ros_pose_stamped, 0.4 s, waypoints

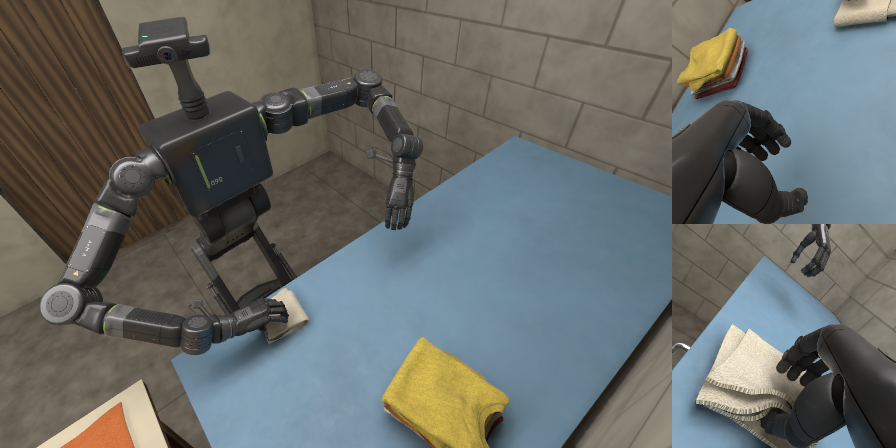R 364 -116 832, 5 44 -89, 10 89 45, 42, tips 15 17 124, 21 75 125, 4 74 125, -13 75 122, -28 76 110. L 394 333 931, -7 -6 -100, -60 80 0, 46, tips 15 -16 124, 21 -77 125, 4 -78 125, -13 -77 122, -27 -80 109. Base. Camera 956 -282 1712, -59 42 -69, 65 75 -9
right_pose: {position: {x: 0.3643, y: -0.1157, z: 0.8315}, orientation: {x: 0.056, y: 0.972, z: 0.230, w: 0.012}}
right_gripper: {position: 0.0425}
right_thumb: {thumb_x: 0.0151, thumb_y: 0.0171, thumb_z: 0.1244}
right_index: {index_x: 0.0205, index_y: 0.0750, index_z: 0.1254}
right_middle: {middle_x: 0.0042, middle_y: 0.0742, middle_z: 0.1250}
right_ring: {ring_x: -0.0129, ring_y: 0.0754, ring_z: 0.1219}
right_little: {little_x: -0.0280, little_y: 0.0761, little_z: 0.1103}
left_pose: {position: {x: 0.3943, y: 0.3330, z: 0.9314}, orientation: {x: 0.317, y: -0.947, z: 0.015, w: 0.043}}
left_gripper: {position: 0.0462}
left_thumb: {thumb_x: 0.0150, thumb_y: -0.0162, thumb_z: 0.1244}
left_index: {index_x: 0.0210, index_y: -0.0771, index_z: 0.1249}
left_middle: {middle_x: 0.0036, middle_y: -0.0777, middle_z: 0.1249}
left_ring: {ring_x: -0.0129, ring_y: -0.0775, ring_z: 0.1219}
left_little: {little_x: -0.0274, little_y: -0.0798, little_z: 0.1093}
base: {forward: 0.0000, left: 0.0000, turn_left: 0.000}

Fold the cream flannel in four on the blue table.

right_pose: {position: {x: 0.3644, y: -0.1157, z: 0.8315}, orientation: {x: 0.056, y: 0.972, z: 0.230, w: 0.012}}
right_gripper: {position: 0.0452}
right_thumb: {thumb_x: 0.0151, thumb_y: 0.0171, thumb_z: 0.1243}
right_index: {index_x: 0.0206, index_y: 0.0771, index_z: 0.1250}
right_middle: {middle_x: 0.0040, middle_y: 0.0772, middle_z: 0.1249}
right_ring: {ring_x: -0.0125, ring_y: 0.0778, ring_z: 0.1212}
right_little: {little_x: -0.0274, little_y: 0.0800, little_z: 0.1090}
left_pose: {position: {x: 0.3941, y: 0.3329, z: 0.9314}, orientation: {x: 0.317, y: -0.947, z: 0.015, w: 0.043}}
left_gripper: {position: 0.0458}
left_thumb: {thumb_x: 0.0153, thumb_y: -0.0156, thumb_z: 0.1246}
left_little: {little_x: -0.0276, little_y: -0.0801, little_z: 0.1088}
base: {forward: 0.0002, left: 0.0000, turn_left: 0.000}
